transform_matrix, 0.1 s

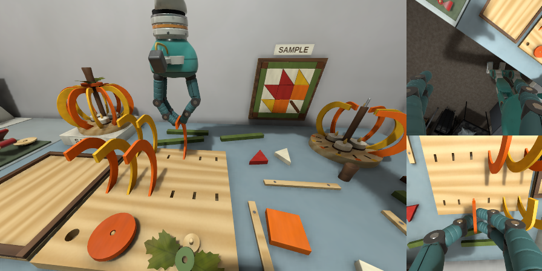R 482 -116 125, 5 -3 -100, 50 87 0, 2, tips 0 -9 147, 12 10 147, -12 10 147. L 299 371 317, 0 0 -100, 0 -100 0, 126, tips 0 75 145, 12 -74 147, -12 -74 147. Base. Head -25 29. Camera 190 -39 237, 79 -37 -48, -43 -90 0
right matrix: -0.866 0.498 0.049 0.482 0.498 0.867 -0.026 -0.116 -0.055 0.002 -0.998 0.125; gripper: 0.002; thumb: 0.000 -0.009 0.147; index: 0.012 0.010 0.147; middle: -0.012 0.010 0.147
left matrix: 1.000 0.003 0.005 0.299 0.003 -1.000 -0.002 0.371 0.005 0.002 -1.000 0.317; gripper: 0.126; thumb: 0.000 0.075 0.145; index: 0.012 -0.074 0.147; middle: -0.012 -0.074 0.147
base: 0.000 0.000 0.000
head: -0.441 0.499

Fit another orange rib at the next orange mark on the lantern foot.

right matrix: -0.866 0.498 0.048 0.482 0.498 0.867 -0.026 -0.116 -0.055 0.001 -0.998 0.129; gripper: 0.000; thumb: 0.000 0.004 0.140; index: 0.012 0.001 0.142; middle: -0.012 0.001 0.142
left matrix: 1.000 0.003 0.004 0.299 0.003 -1.000 -0.002 0.371 0.004 0.002 -1.000 0.316
